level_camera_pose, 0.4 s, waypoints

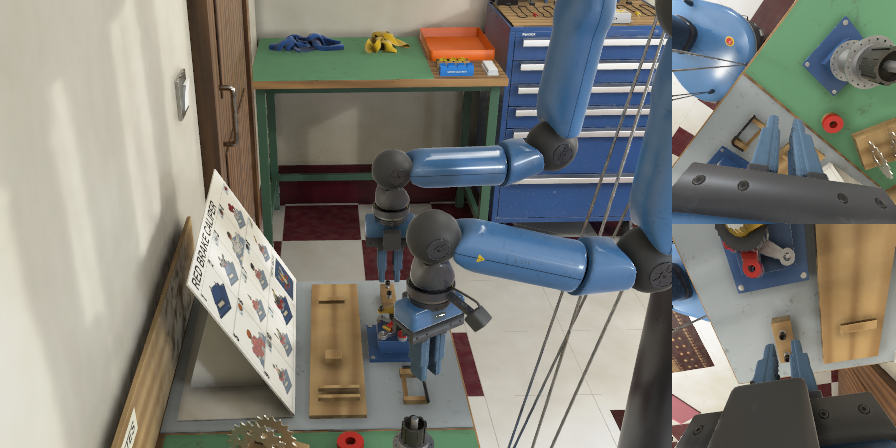R 98 802 1304, 0 100 0, -100 0 -2, 18. L 130 740 936, 0 100 0, -85 0 -53, 16. Base. Camera 881, 0 47 88, 100 1 0
R525701576500600500400500498018 L532685484500600500415500447016 B500500500

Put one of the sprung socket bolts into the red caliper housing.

R525708576500600500400500498018
